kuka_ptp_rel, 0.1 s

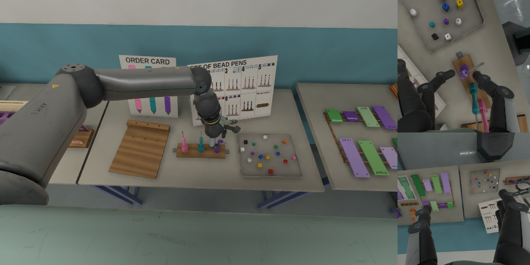R joints 3 141 -2 102 -77 50 17, 392 -502 536, 0 0 -100, 0 100 0, 126, tips 0 -75 145, 23 74 147, 0 74 147, -23 74 147. L joints 76 13 -96 89 -65 -8 134, 471 -77 130, -4 -29 -96, -88 47 -11, 34, tips 0 27 145, 23 -103 129, 0 -25 147, -23 -102 130. Torso joints 852. Base. Head 2 59. Camera 123 0 763, 52 2 -86, 4 -100 0

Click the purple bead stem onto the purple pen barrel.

L: GRIP(26.0)
L: SET_thumb({thumb_x 0.0, thumb_y -3.4, thumb_z 0.0})
L: SET_middle({middle_x 0.0, middle_y 3.4, middle_z 0.0})
